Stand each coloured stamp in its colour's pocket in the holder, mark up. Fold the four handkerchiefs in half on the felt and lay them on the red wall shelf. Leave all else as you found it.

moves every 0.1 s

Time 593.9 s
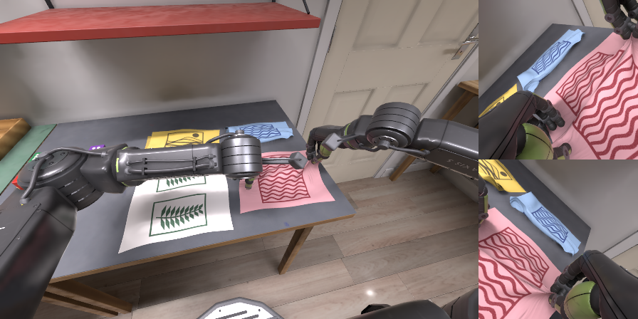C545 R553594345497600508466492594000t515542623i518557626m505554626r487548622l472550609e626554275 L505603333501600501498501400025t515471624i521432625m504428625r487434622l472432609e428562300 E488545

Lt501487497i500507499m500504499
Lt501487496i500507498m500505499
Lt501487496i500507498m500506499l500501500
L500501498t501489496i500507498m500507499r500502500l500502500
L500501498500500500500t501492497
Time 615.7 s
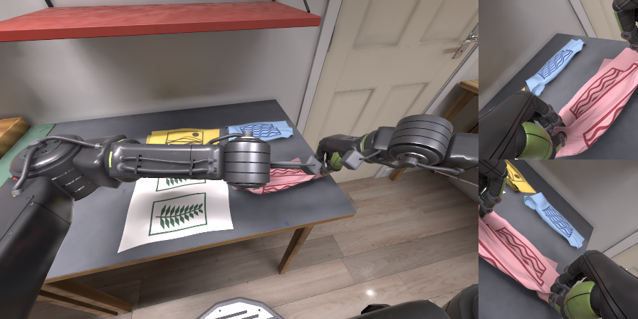C545 R556593334497600508463491592000t515543623i518557626m505554626r487548622l472550609e630552264 L507595327500600508498508400000t516454621i521442625m504446623r488448622l472446610e430556301 E488545

R499496501
R499498500 L499498499t502479489l500501500
hold
L499499499
R499498499501500500500
R499496501 L499496501501500500500
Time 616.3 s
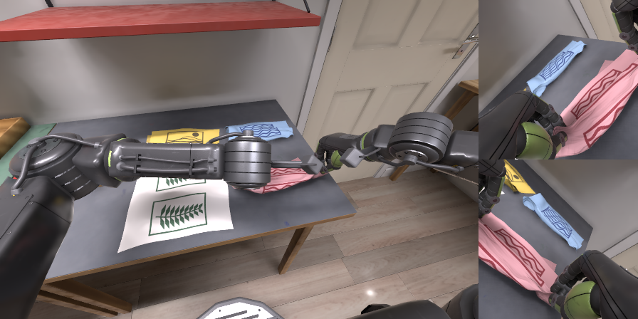C545 R556592334497600509463491592000t515543623i518557626m505554626r487548622l472550609e630552265 L507594327500600508498508400000t517454621i521442626m504446623r488448622l472447610e430555301 E488545

R499493504501500500500 L498493503502500500500
R498489508502500501500 L498488506503500500500
R496486510504500502500 L497484508503500500500e499488500
R496483512504500502500 L497482509504500500500
R496483513504499501500 L497482510505500500500
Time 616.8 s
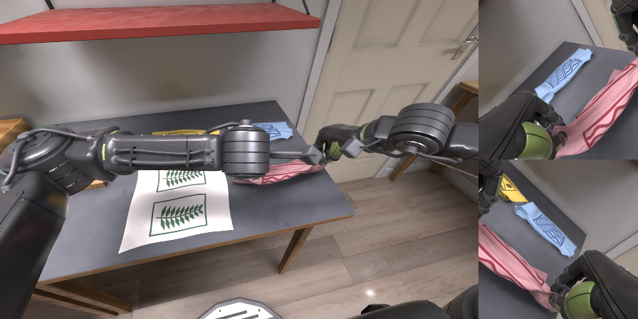C545 R555587339494599513463486592000t515543623i518557626m505554626r487548622l472550609e629552267 L506589331500599514498514401000t517454621i521442626m504446623r488448622l472447610e429552301 E488545

R497483512504499501500 L497483510505500500500
R497482513505500502500 L497482510505500499500
R496483513505500502500 L496482511505501499500
R496484514504500501500 L496483513505501500500
R496484515504500501500 L496484514505500500500
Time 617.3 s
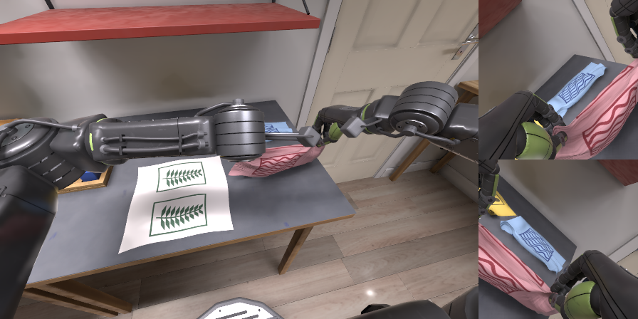C545 R553579347492597521463478590000t515543623i518557626m505554626r487548622l472550609e627553272 L505580338500597523497523403000t517454621i521442626m504446623r488448622l472447610e428548300 E488545

R496485515505500502500 L496485515504499500500
R496485515505500502500 L496486515504500500500
R496485515504500502500 L496485515505500500500
R496485515504500502500e496497508 L496485515506500499500e498491498
R496486515505500502500 L496486515505500499500
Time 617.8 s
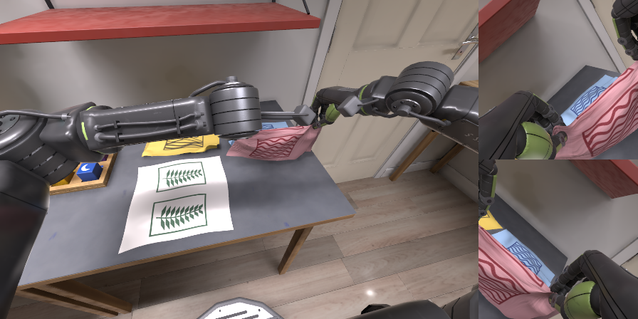C545 R551571356488595528464470588000t515543623i518558626m505554626r487548622l472550609e625553278 L503572346500595530498530405000t517454621i521442626m504446624r488448622l472447610e426544300 E488545

R496487516505500501500 L495488516504500500500
R496490517503500501500 L495489517504500500500
R495492518503500501500 L496492517503500500500
R495493516 L496494516502500500500
R496495511502500501500 L497495512502500500500
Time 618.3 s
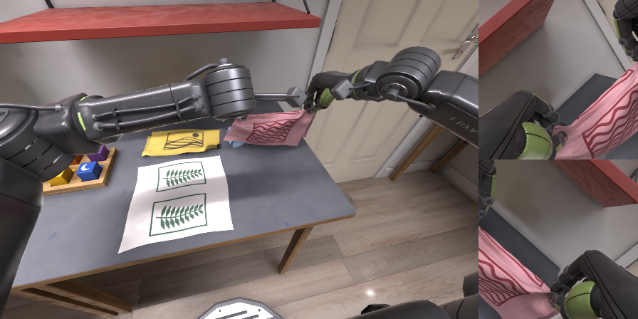C545 R550566366486593534464464586000t515543623i518558626m505554626r487548622l472550609e622552284 L501567356500593536498536407000t517454621i521442626m504446624r488448622l472447610e426542299 E488545

R498496507 L498496507
hold
hold
hold
hold
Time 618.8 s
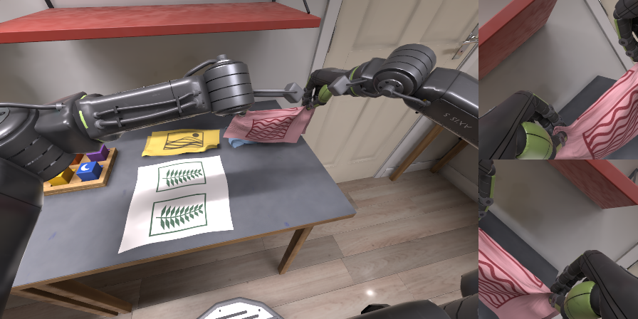C545 R549565369485593535465462586000t515543623i518558626m505554626r487548622l472550609e621552285 L500566359500593537497537407000t517454621i521442626m504446624r488448622l472447610e426542299 E488545

hold
L499499498
hold
R499498498
hold
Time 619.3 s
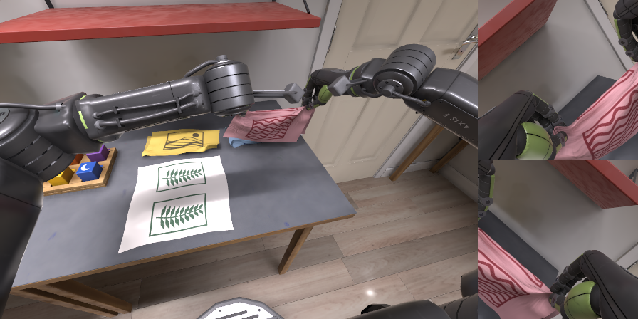C545 R549565368485593535465462586000t515543623i518558626m505554626r487548622l472550609e621552285 L500566359500593537497537407000t517454621i521442626m504446624r488448622l472447610e426542299 E488545

hold
hold
hold
hold
hold
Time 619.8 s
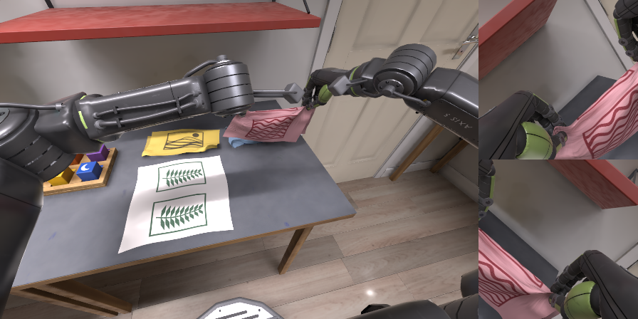C545 R549565368485593535465462586000t515543623i518558626m505554626r487548622l472550609e621552285 L500566359500593537498537407000t517454621i521442626m504446624r488448622l472447610e426542299 E488545

hold
hold
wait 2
R499500500 L499500500
R499502502 L498502502501500499500
R498506504501500500500 L498505504
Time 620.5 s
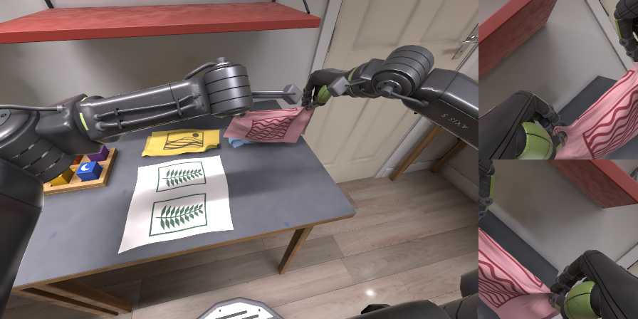C545 R549565369485593535465462586000t515543623i518558626m505554626r487548622l472550609e621552285 L500567360501593538498538407000t517454621i521442626m504446624r488448622l472447610e426543299 E488545

R498508505 L498508505501500500500
R499510501 L498509502
R500510497 L499510497
R501510493499500500500 L501510492499500499500
R501510490498500499500 L501510490
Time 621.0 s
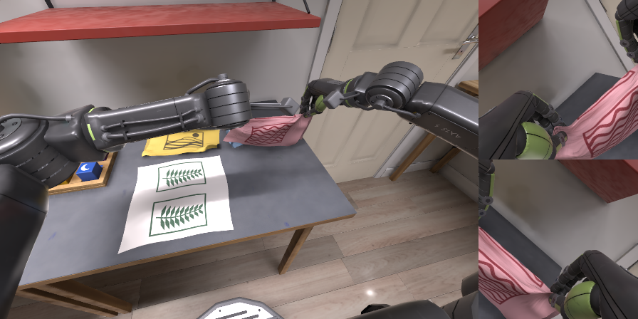C545 R549572369485593534465463586000t515543623i518558626m505554626r487548622l472550609e622554284 L500573359501593538498538407000t517454621i521442626m504446624r488448622l472447610e425546299 E488545

R501509489 L501510489499500500500e499502500
R501509489499500499500 L501510489498500500500
R502510489498500499500 L501509489498500500500
R501510488498500499500 L502510489498500500500
R501509488498500499500 L502510488498500500500
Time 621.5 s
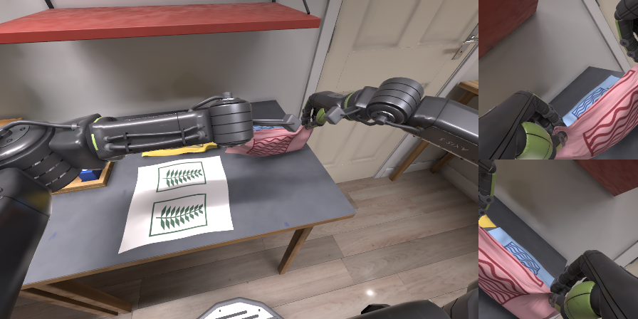C545 R550578363487594532464466587000t515543623i518558626m505554626r487548622l472550609e624554280 L502579354501594535498535406000t517454621i521442626m504446624r488448622l472447610e425549300 E488545

R501509488498500499500 L501510488497500500500
R502509488497500499500 L501509488497500500500
R502509488497500499500 L501509489497500500500
R501509489498500499500 L502509489497500500500
R501509489498500499500 L502509488497500500500
